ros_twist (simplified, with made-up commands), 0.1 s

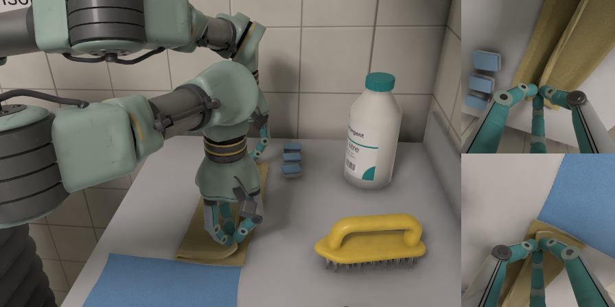R 543 127 41, 0 1 -100, -100 7 0, 3, tips 0 -10 147, 8 5 148, -9 3 148. L 537 366 42, 0 0 -100, -56 -83 0, 5, tips 0 11 147, 10 -4 147, -8 -4 148. Camera 642 -393 507, -15 84 -52, 99 15 -5

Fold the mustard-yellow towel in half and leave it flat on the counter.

right_twist: {linear: {x: 0.000, y: 0.000, z: 0.000}, angular: {x: 0.00, y: 0.00, z: 0.00}}
right_gripper: {position: 0.000}
right_thumb: {thumb_x: 0.000, thumb_y: -0.108, thumb_z: 0.042}
right_index: {index_x: 0.110, index_y: 0.060, index_z: 0.060}
right_middle: {middle_x: -0.110, middle_y: 0.070, middle_z: 0.060}
left_twist: {linear: {x: 0.000, y: 0.000, z: 0.000}, angular: {x: 0.00, y: 0.00, z: 0.00}}
left_gripper: {position: 0.000}
left_thumb: {thumb_x: 0.000, thumb_y: 0.103, thumb_z: 0.038}
left_index: {index_x: 0.100, index_y: -0.060, index_z: 0.050}
left_middle: {middle_x: -0.117, middle_y: -0.068, middle_z: 0.067}
